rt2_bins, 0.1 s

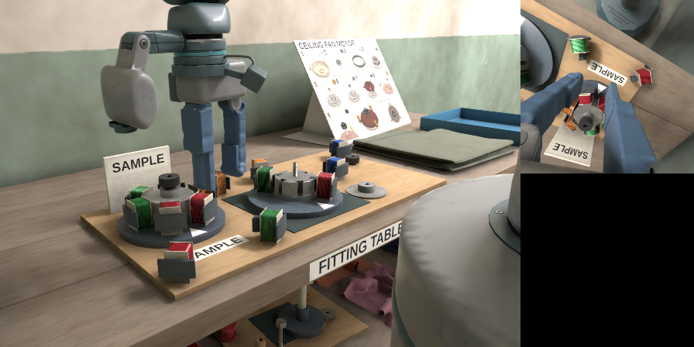R 458 58 110, 0 0 -100, -21 98 0, 39. Camera -17 343 292, 75 -59 -31, -62 -78 -1

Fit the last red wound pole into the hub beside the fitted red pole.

0 118 142 125 128 128 155 145
